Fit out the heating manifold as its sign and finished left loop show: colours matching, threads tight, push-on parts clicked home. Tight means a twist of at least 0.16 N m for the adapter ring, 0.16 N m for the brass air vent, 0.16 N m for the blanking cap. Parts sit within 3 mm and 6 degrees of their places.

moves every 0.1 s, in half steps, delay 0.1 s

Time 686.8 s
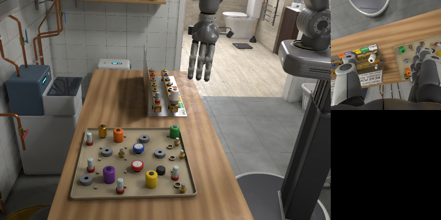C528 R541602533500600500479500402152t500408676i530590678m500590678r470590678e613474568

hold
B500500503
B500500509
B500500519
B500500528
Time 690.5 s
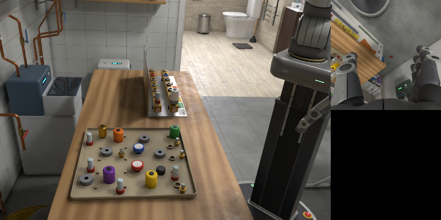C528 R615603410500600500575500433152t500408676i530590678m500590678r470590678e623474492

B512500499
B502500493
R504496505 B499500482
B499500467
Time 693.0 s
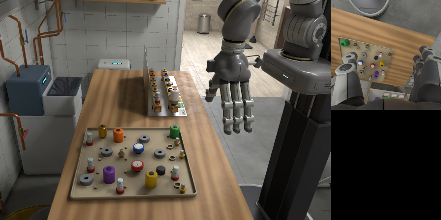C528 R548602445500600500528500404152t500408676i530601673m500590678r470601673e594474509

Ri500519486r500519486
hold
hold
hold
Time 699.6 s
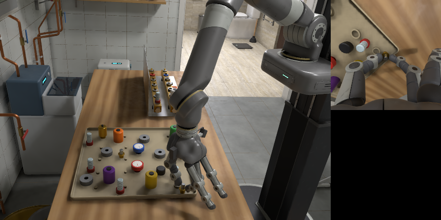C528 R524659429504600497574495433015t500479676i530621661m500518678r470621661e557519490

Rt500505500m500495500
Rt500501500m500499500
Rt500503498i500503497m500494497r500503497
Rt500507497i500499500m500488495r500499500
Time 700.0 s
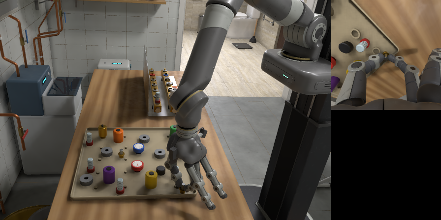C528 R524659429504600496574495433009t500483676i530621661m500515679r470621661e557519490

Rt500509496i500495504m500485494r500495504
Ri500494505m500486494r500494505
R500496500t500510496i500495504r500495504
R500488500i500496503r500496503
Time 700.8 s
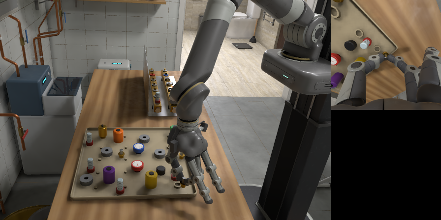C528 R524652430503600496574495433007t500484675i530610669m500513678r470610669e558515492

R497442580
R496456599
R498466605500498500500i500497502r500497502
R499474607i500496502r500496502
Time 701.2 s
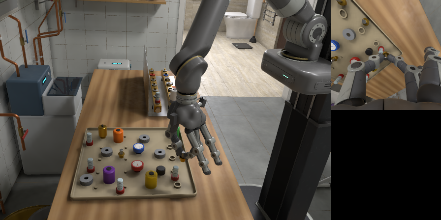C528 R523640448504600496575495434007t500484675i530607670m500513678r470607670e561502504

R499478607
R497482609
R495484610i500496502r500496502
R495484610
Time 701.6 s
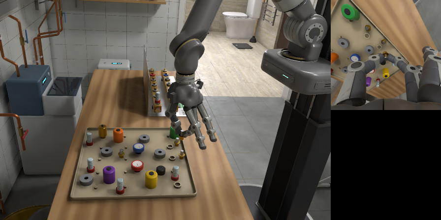C528 R522636472504600496576495435007t500484675i530603673m500513678r470603673e564493519

R497484609i500496502r500496502
R497484609502498499500
R497484609i500497501r500497501
R497484609
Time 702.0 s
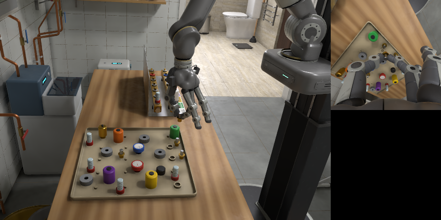C528 R522632496504600496576495436007t500484675i530599675m500513678r470599675e569487534

R497484609i500497501r500497501
R497484609
R497484609
R495484610500498500500
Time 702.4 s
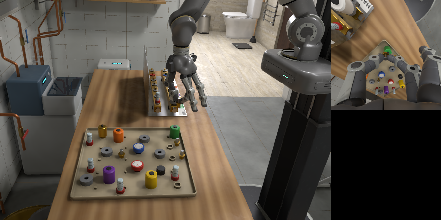C528 R521629520504600497576495436007t500484675i530596676m500513678r470596676e574483546

R495486608
R495488608
R493488609
R494490611
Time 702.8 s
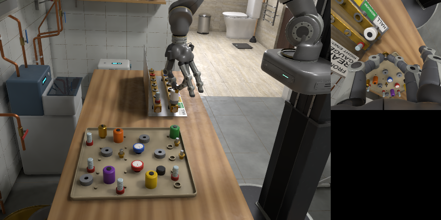C528 R520626544504600496577495436007t500484675i530596676m500513678r470596676e580482558

R493496609502498499500
R490512605
R489530597
R492554571
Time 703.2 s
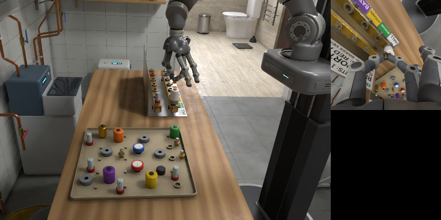C528 R518627568504600497578495437007t500484675i530596676m500513678r470596676e582484568

R496568543
R499562517
R499544502
R500520500
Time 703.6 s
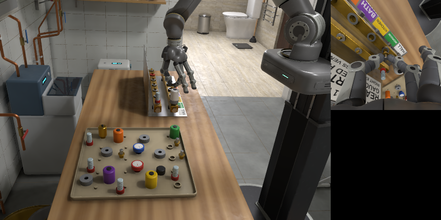C528 R517640576504600496577494437007t500484675i530596676m500513678r470596676e576492576

R500504500
hold
hold
hold
R499500498500498500500
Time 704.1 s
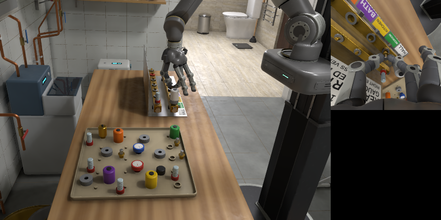C528 R517641576504600497577495437007t500484675i530596676m500513678r470596676e575494576

R501504498
R501510496498500499500
R501512498
R499510498
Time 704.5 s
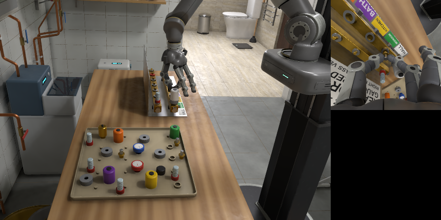C528 R517643575505600496578494438007t500484675i530596676m500513678r470596676e574495576

R501510498
R502510499
R500510500
R500512500
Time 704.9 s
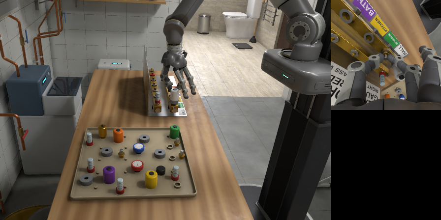C528 R517645575505600496578494437007t500484675i530596676m500513678r470596676e573496577

R500512500
R500510500
R500508500
Re496500495
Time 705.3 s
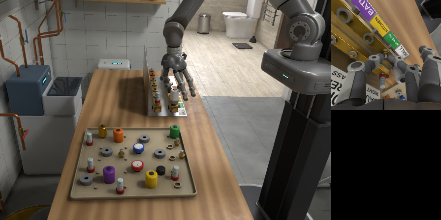C528 R517648575505600496578494437007t500484675i530596676m500513678r470596676e571498578

hold
hold
hold
hold
hold
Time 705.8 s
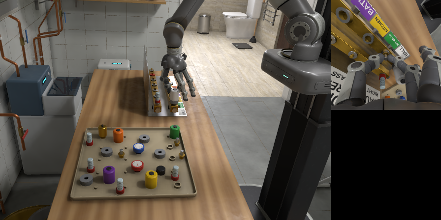C528 R517648575505600496578494438007t500484675i530596676m500513678r470596676e571498577

R501498498
hold
hold
Rt500509497i500499500m500487495r500499500
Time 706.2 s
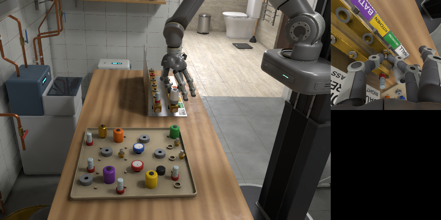C528 R517648575505600496578494437007t500484675i530595676m500513678r470595676e571498577

Rt500504499m500494498
R500498500t500499500i500501500m500501500r500501500
Rt500498500i500501500m500502500r500501500
Rt500497500m500503500
Rt500496500m500503500
hold
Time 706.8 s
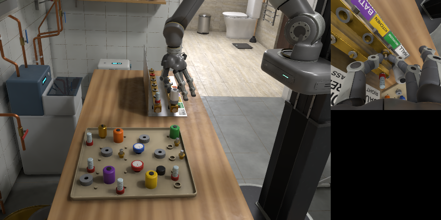C528 R517647575505600496578494438011t500481676i530596676m500516678r470596676e571498577

Rt500500499i500508496r500508496
R500494500t500492500i500517491m500509500r500517491
R500484500i500517490r500517490
R502464499i500515489r500515489
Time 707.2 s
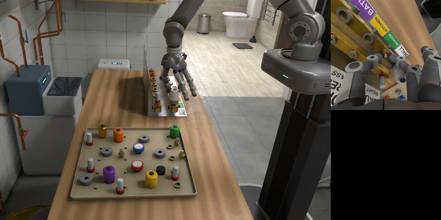C528 R517647575505600496578494438018t500478676i530604672m500520678r470604672e571497577

R501442498500502500500i500512491r500512491
R501432475500504500500i500510492r500510492
R502434445500504500500i500506495r500506495
R503454420500504500500i500502498r500502498
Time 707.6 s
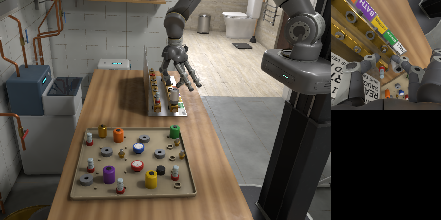C528 R517636573504600496577494436032t500471676i530622659m500526678r470622659e577490574

R504476403499504498500i500505496r500505496
R504496396499504498500
R504508396500504500500i500503497r500503497
R504514396500504500500
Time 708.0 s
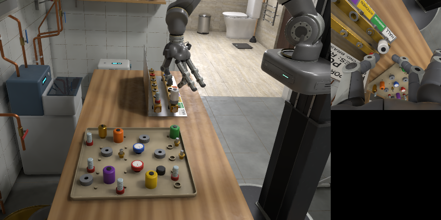C528 R518629553504600496575494434032t500471676i530624657m500527678r470624657e578485563

R504516396
R504518396500504500500
R504520396
R504522396500504500500
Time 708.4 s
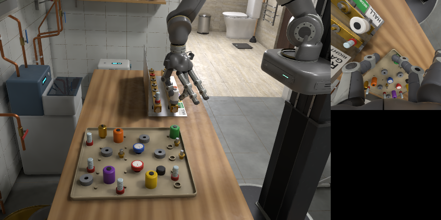C528 R519633530504600496573495432032t500471676i530625657m500527678r470625657e573485552

R504524396
R505530398498504501500
R504534403
R504544415500504500500
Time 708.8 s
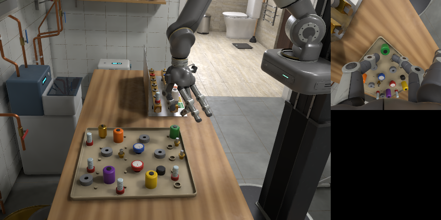C528 R520639507504600496571495429032t500471676i530625657m500527678r470625657e567489539

R503552432
R501550456
R501542481499502502500
R501524496
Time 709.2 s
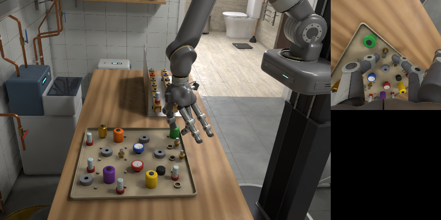C528 R521649492505600497569495428032t500471676i530625657m500527678r470625657e559497528

R501510502
hold
hold
R500510500t500502500m500498500
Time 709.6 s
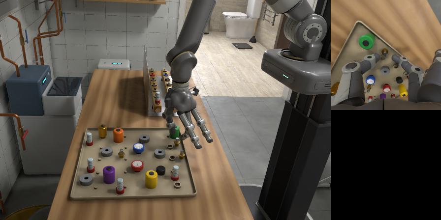C528 R521653492503600496569495427032t500471676i530625657m500527678r470625657e557499527

R502520501t500505500m500495500
R502524501t500505500m500495500
R501524502t500505500m500495500
R498518501t500505500m500495500
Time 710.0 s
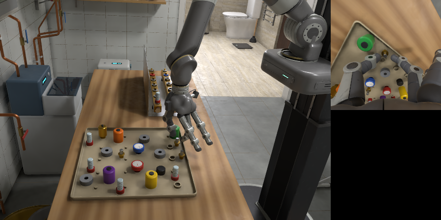C528 R521656492503600496569495427025t500475676i530625657m500523678r470625657e556501526

R498510501t500505500m500495500
R500504500t500505500m500495500
Rt500505500m500495500
Rt500505500m500495500
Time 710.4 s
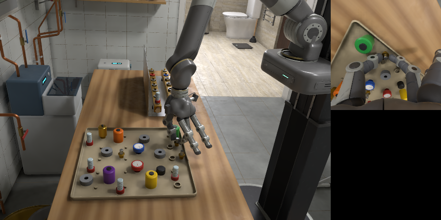C528 R521659492503600496569495428014t500480676i530625657m500517678r470625657e554503525

Rt500505500m500495500
Rt500502499i500499501m500496498r500499501
Rt500505497i500495505m500490495r500495505
Rt500508496i500493506m500485493r500493506
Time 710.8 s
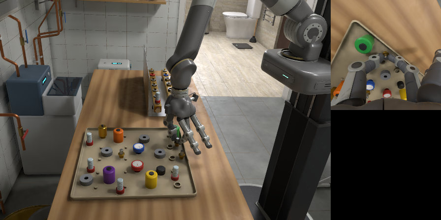C528 R521659492503600496569495428009t500483676i530625657m500515679r470625657e554503525

R500498500t500509496i500493506r500493506
R500496500t500509496i500492506r500492506
R500488500i500492506r500492506
R501478502i500492506r500492506
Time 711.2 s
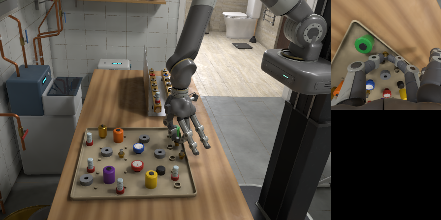C528 R521659492503600496569495428007t500484675i530617664m500513678r470617664e555503525

R501460510i500492505m500486494r500492505e521472513
R502444522i500492505r500492505e530460522
R503434545e539454540
R503432564499502498500i500494503r500494504e545452553
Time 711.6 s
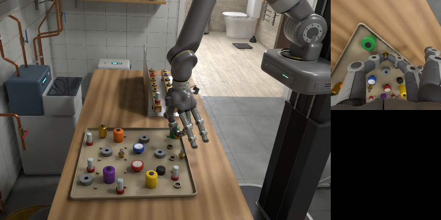C528 R521650494503600496569495427007t500484675i530606671m500514678r470606671e559496528

R504434576
R505438580i500495502r500497501
R503446585i500495502r500500499
R500456590i500495502r500500499
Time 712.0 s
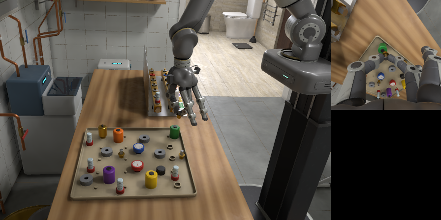C528 R522636510503600496568495427007t500484675i530600674m500514678r470601674e570486540

R497464595500502500500r500496501
R496470597r500494503
R494478598
R491484601501502498500
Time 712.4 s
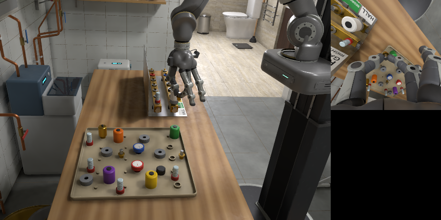C528 R522627530503600496568495427007t500484675i530595676m500514678r470597675e579481551

R491490601
R491494603
R491498601
R489502602501502502500
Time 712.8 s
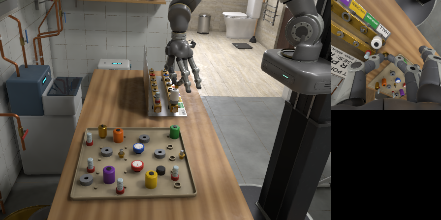C528 R520625553504600496567494426007t500484675i530595676m500514678r470595676e582481561

R489506602
R490512599
R489522597
R490536591502502499500
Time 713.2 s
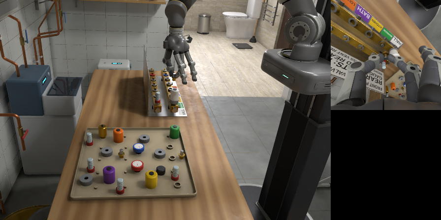C528 R517626575503600495567494426007t500484675i530595676m500514678r470595676e582485571

R492548571
R495556545
R499550523
R500538506
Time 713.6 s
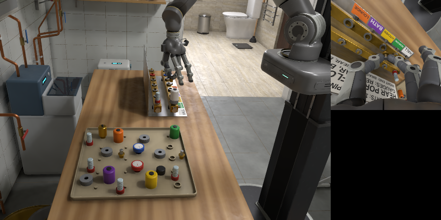C528 R515636591504600495566494425007t500484675i530595676m500514678r470595676e578494580

R499520498
R499506498
hold
hold
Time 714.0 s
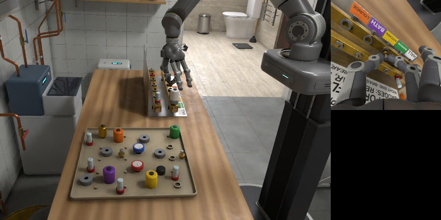C528 R515641592504600496566495425007t500484675i530595676m500514678r470595676e575497582

R500502500
R500506500498500501500
R500510500498500499500
R501512502498500499500
R500512500498500499500
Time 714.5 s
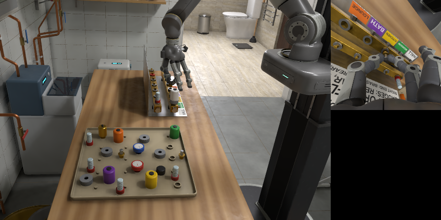C528 R515643592504600495566494425007t500484675i530595676m500514678r470595676e575498583

R500510500
R500510500
R500510500
R500510500
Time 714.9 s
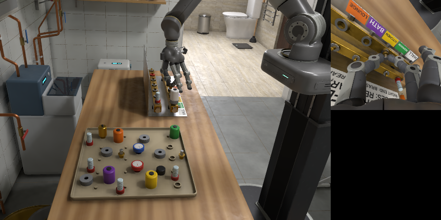C528 R515645592505600494566492425007t500484675i530595676m500514678r470595676e574500584

R500510500
R500508500
hold
hold
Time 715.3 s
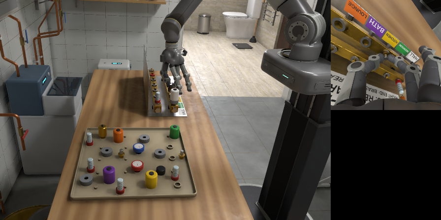C528 R515648592505600494566492425007t500484675i530595676m500514678r470595676e573502584

hold
Rt500504498m500493497
R500498500t500499500m500499500
Rt500499500m500501500
Rt500498500m500503500
Rt500497500m500504500
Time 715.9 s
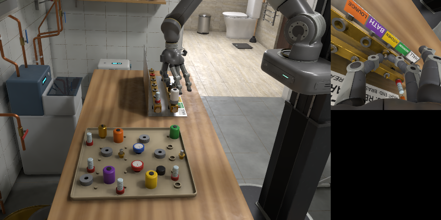C528 R515647592505600494566492425010t500482675i530595676m500515678r470595676e573501584

Rt500497500
Rt500499500i500508496m500501500r500508496
R500494500t500492500i500516491m500508500r500517491
R500486500t500492500i500517490m500509500r500520488
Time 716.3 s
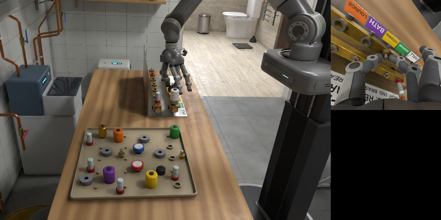C528 R515647592505600494566492425016t500479676i530599674m500518678r470599674e573501584

R501466498500502500500i500516490r500519487
R501442496500504500500t500496500i500512491
R501428477500506500500i500510492r500508493
R505428446500508500500i500507494r500504496
